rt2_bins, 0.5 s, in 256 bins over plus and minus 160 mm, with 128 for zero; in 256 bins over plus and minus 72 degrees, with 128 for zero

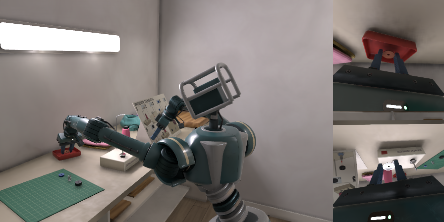R 366 44 134, 41 33 -85, -62 78 0, 31. L 695 370 31, 50 1 -87, -1 100 0, 32. Base. Camera -648 864 553, 73 -65 -21, -66 -75 3

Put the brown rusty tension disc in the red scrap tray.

0 128 128 128 128 128 128 191 128 128 121 128 128 128 188 128 128 128
